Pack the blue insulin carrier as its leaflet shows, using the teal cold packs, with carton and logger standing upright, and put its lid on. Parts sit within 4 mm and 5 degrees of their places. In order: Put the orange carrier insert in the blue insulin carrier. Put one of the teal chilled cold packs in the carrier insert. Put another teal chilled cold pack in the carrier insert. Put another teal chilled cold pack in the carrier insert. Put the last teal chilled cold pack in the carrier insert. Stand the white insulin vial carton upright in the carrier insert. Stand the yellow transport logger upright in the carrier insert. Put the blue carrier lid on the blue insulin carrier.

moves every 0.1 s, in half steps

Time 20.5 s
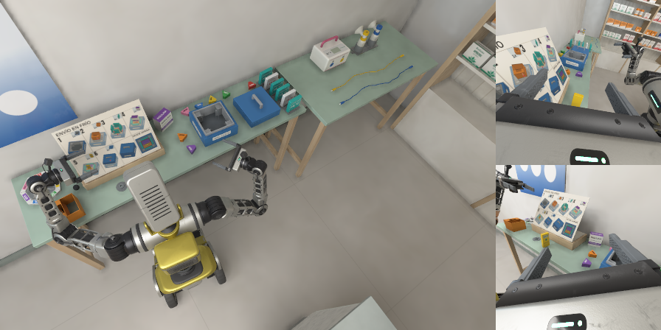C561 R490812436410507542537464586110e546876391 L351800412575516564564502424110e321855344

hold
R500496500 L500496500
R500486500e500486500 L500486500e500486500
R500472500e498472498 L500474500e500472500
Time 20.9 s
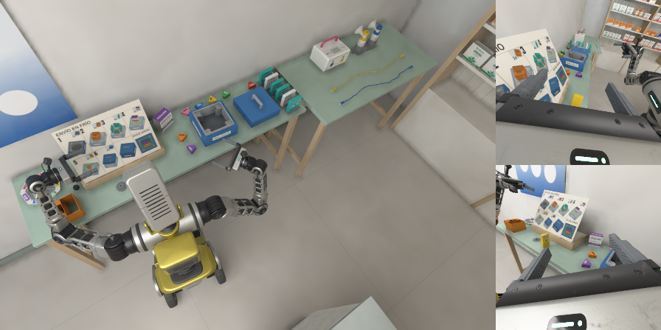C561 R490809436410507542537464586110e546875392 L351798412575516564564502424110e321854344

R500460500e500460498 L500462500e500460500
R500452500e503452504 L500452500e498452502
R500446500e505448507 L500446500e499448504
R500452500e503454504 L500452500e498454502
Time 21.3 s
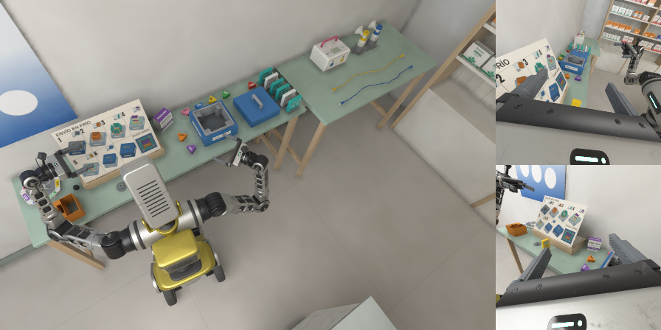C561 R490799436410507542537464586110e546865392 L351787412575516564564502424110e321844344

R500460500e500460500 L500458500e500458500
R500462500e500462498 L500460500e500460500
R500460500e500460500 L500460500e500460500
R500460500e500460500 L500462500e500462500
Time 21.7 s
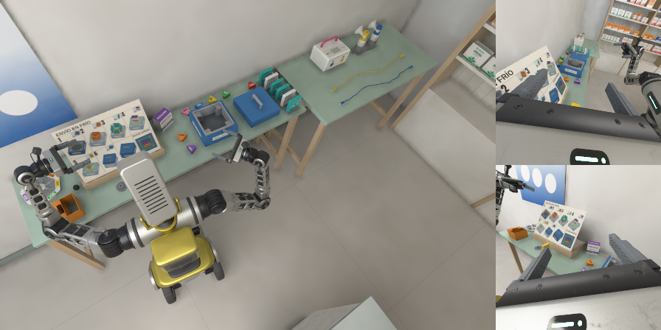C561 R490791436410507542537464586110e547856392 L351779412575516564564502424110e320834345

R500462500e498462498 L500464500e500462498
R500460500e500460498 L500460500e500460498
R500458500e500460500 L500458500e500458500
R500460500e500460500 L500458500e500460500
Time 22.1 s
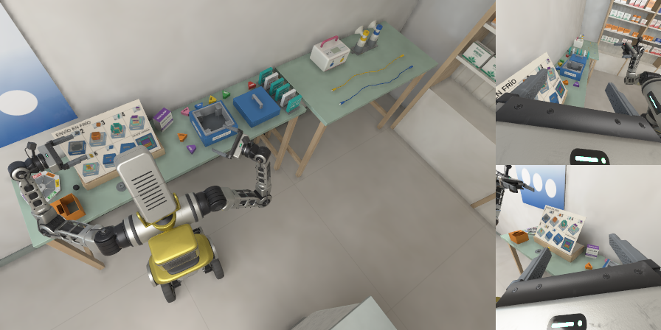C561 R490781436410507542537464586110e547847392 L351770412575516564564502424110e320825344

R500466500e497466496 L500466500e502464498
R500476500e493476493 L500478500e503474495
L500490500
L500498500
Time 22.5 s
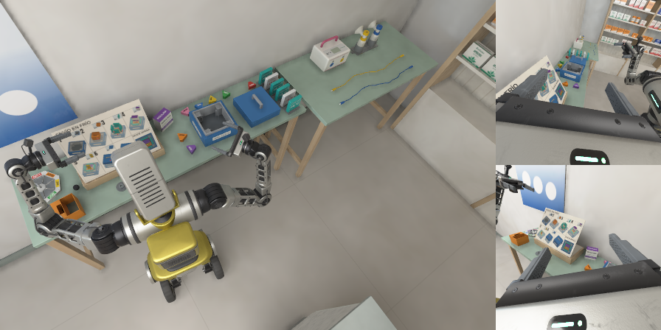C561 R490777436410507542537464586110e545841391 L351766412575516564565502424110e321820344

hold
hold
hold
hold
L498502502498498500500
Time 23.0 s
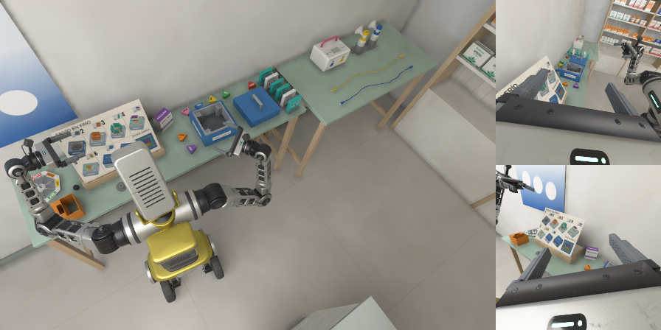C561 R490777436410507542537464586110e546842391 L351766412575516564565502424110e321820344

L495508505494494501500
L492518510490488502500e492494479
L486528515484482501500e490492465
L479538516478476502500e488488457
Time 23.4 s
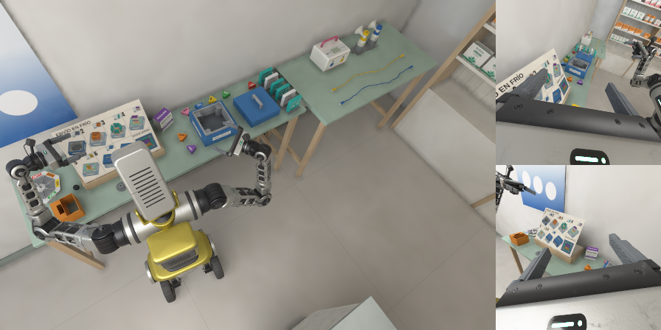C561 R490777436410507542537464586110e546841391 L349770414568524570572495431110e319819340

L473548517474470503500e487482450
L464560517472466503500e485476442
L456570514471462505500e487474431
L449578508469456506500e490468427
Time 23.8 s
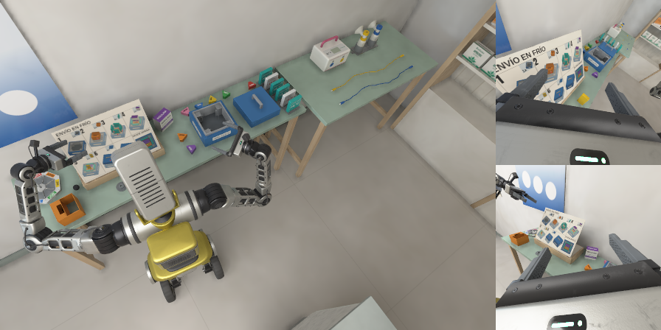C561 R490777437410507542537464586110e546842391 L341784418546542578588485456110e316814327

L443586498469454506500e495464418
L439592487471452505500e500456414
L434594476471452507500e505450418
L432594462473454507500e512444421
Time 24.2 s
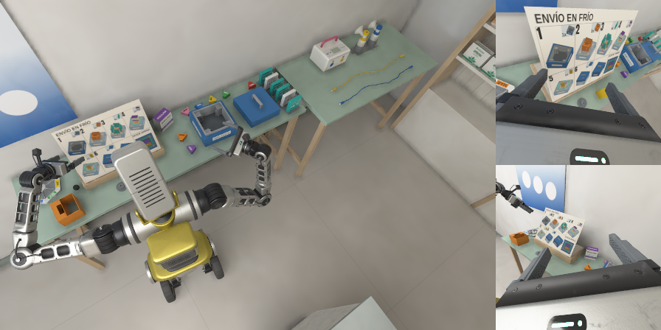C561 R490777436410507542537464586110e546842391 L327805414515561578599484494110e316805309

L432592450475456507500
L435588437477456508500
L442580427479460508500e528434434
L449572422481464506500e532440443
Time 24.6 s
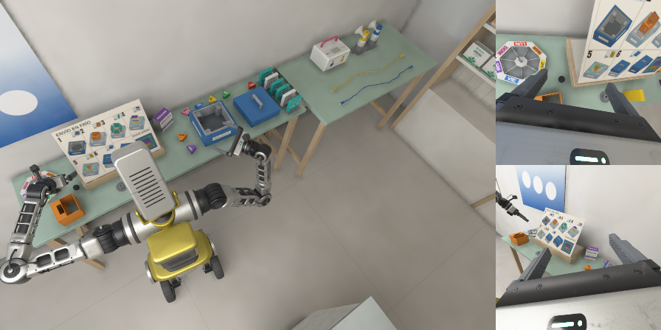C561 R490777436410507542537464586110e546842391 L313823400488573567596491527110e321791293

L454562419485466505500e536442451
L464556417487470505500
L473544420489474504500
L478536427490476502500
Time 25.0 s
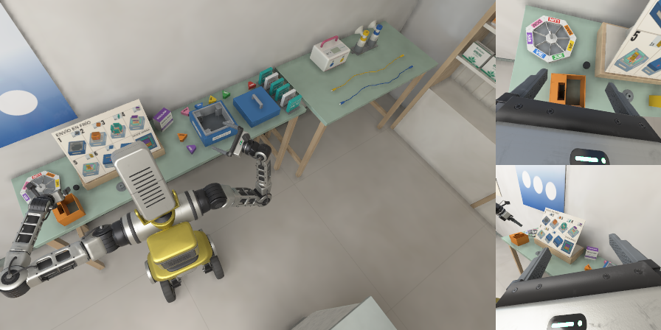C561 R490777436410507542537464586110e546841391 L306835382472578555588497548110e330778283

L484530436492480499500e531458480
L490522447492484499500e526462487
L494516458494488501500e521472492
L496510470496492501500
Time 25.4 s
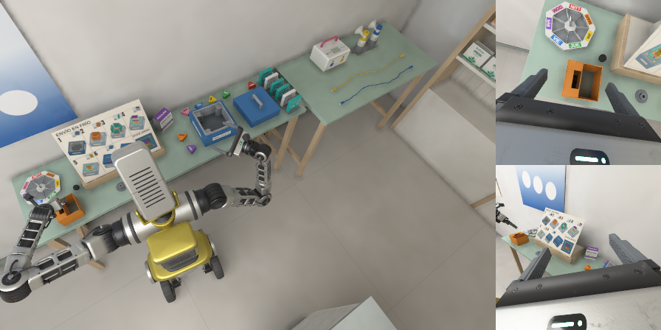C561 R490777436410507542537464586110e546842391 L303839371466581548582500558110e336770279

L497506484498496500500
L499502494
hold
hold
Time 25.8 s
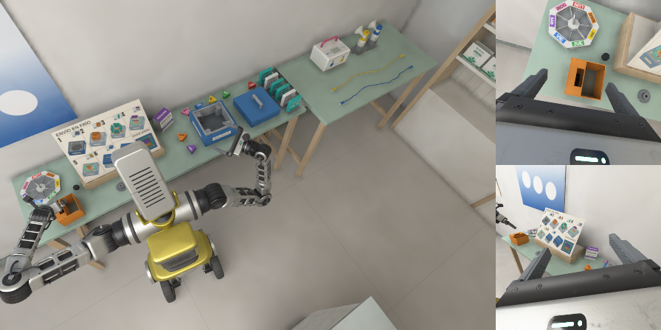C561 R490777436410507542537464586110e546841391 L303840370465581548581500559110e337769278

L498502502500500500460
L497518505
L494536509
L492554514
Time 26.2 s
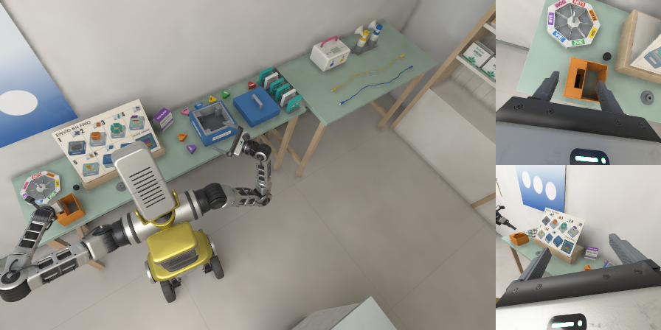C561 R490777436410507542537464586110e546841391 L302845371465581548581500559070e335771280

L490566514
L490562514
L492554512
L494540509
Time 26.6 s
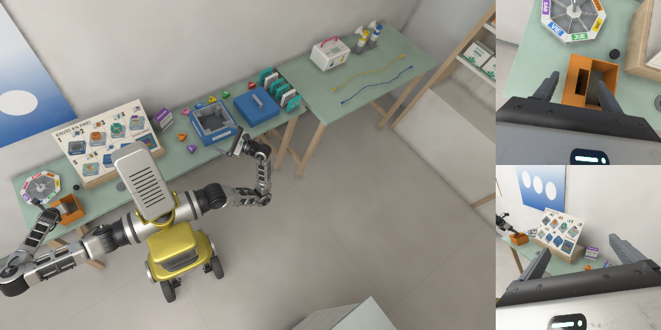C561 R490777436410507542537464586110e546841391 L300858374466581548581500559070e328779284

L497526505
L498512502
hold
hold
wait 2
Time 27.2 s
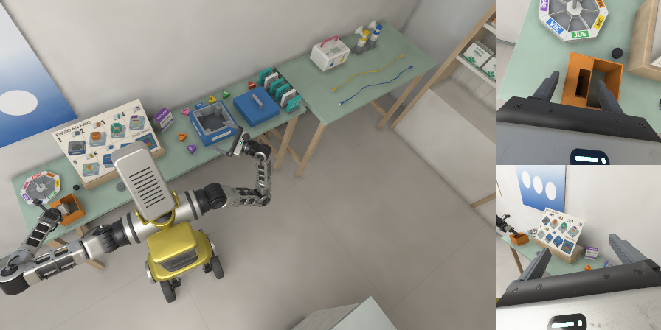C561 R490777436410507542537464586110e546841391 L300860375465581548581500559070e327782286

L498508500
L496518503
L497520505
L498516502
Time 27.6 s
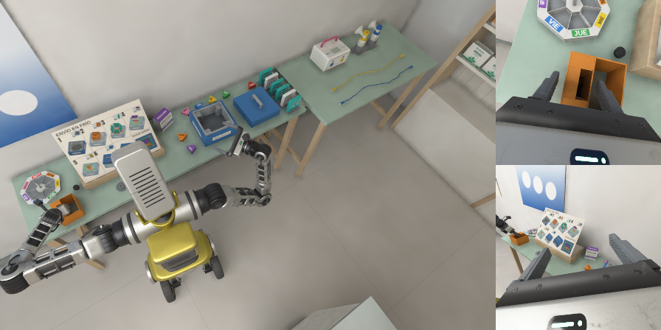C561 R490777437410507542537464586110e546841391 L299864376465581548581500559070e326784287

L498510500
hold
hold
L500500500500498500460
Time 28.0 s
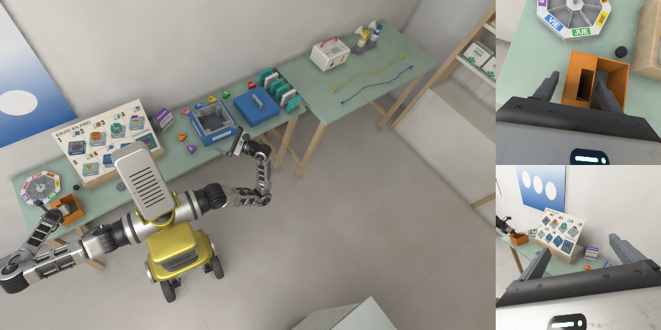C561 R490777436410507542537464586110e546841391 L299865375465581548581500559070e325784287

L500500500500498500460
L502500502500500500460
L500500500500500500490
L500498500500500500490
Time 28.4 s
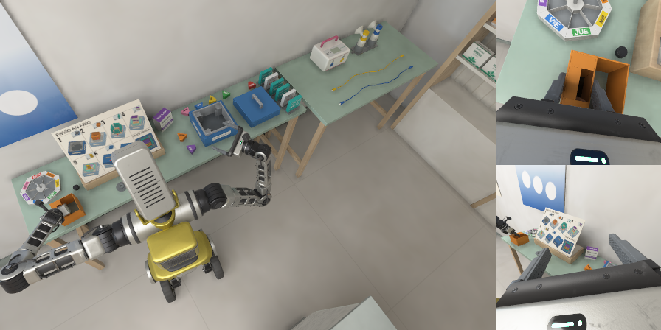C561 R490777436410507542537464586110e546841391 L299865376465581547581500559047e325785287

L500482500500500500490
L500458500
L500432500
L500410500
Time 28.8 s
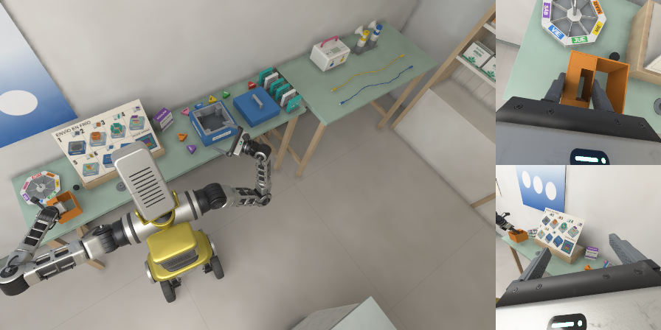C561 R490777436410507542537464586110e546841391 L299854376465581547581500559047e327781285

L500404500
L500408498500496500500
L495428495500482500500
L492450489500470500500
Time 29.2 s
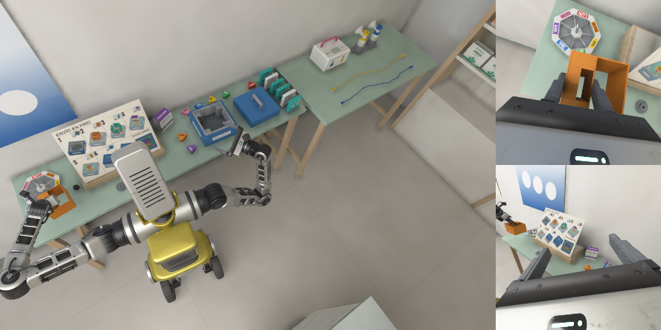C561 R490777436410507542537464586110e546841391 L299836374461581544575500566047e332775281

L491462485502464500500
L488468480502462500500
L487474474500462500500
L486478468500462500500
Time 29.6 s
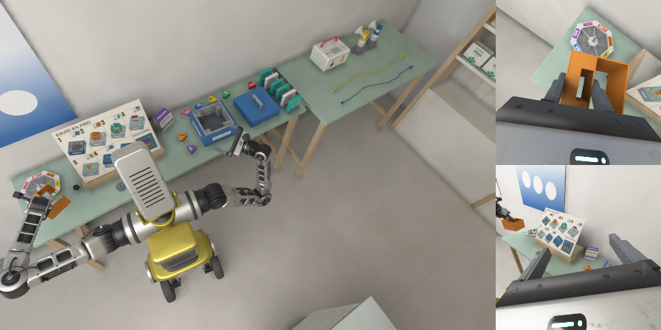C561 R490777436410507542537464586110e546841391 L296830369451581531553500585047e332774281

L486482466500464500500
L483488464498464500500
L483492462498462500500
L484494460500462500500
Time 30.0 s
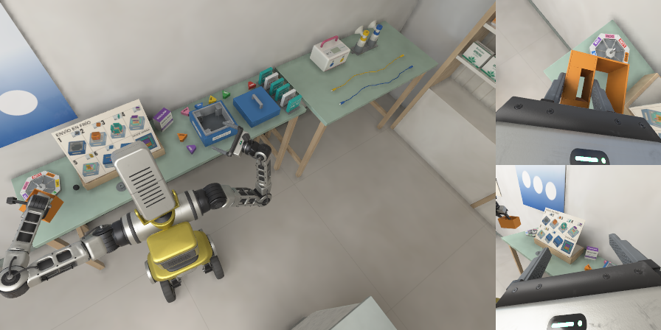C561 R490777437410507542537464586110e546841391 L293827363444581518531500595047e332773282

L484494460500462502500
L484496460500464502500
L487498464500466500500
L488498466500472500500
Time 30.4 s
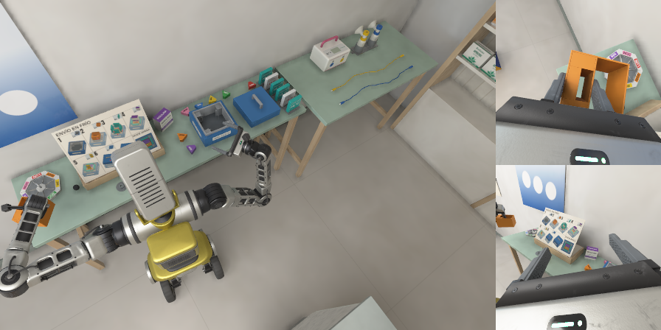C561 R490777436410507542537464586110e546841391 L289826353441581501501500600047e332772282

L491498473500484500500
L495498483500492500500
L497498492
hold
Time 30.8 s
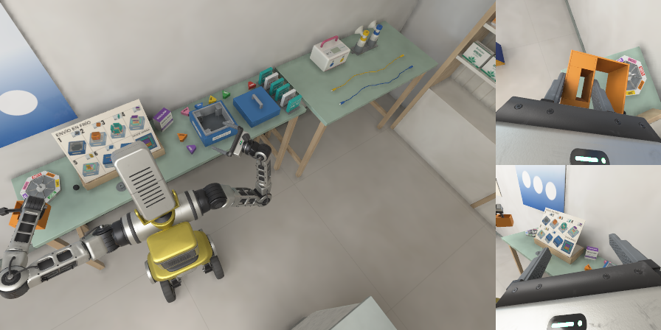C561 R490777436410507542537464586110e546841391 L288826350441581497495500600047e333771281

L500500500
hold
B499500500
B492500500
B480500500
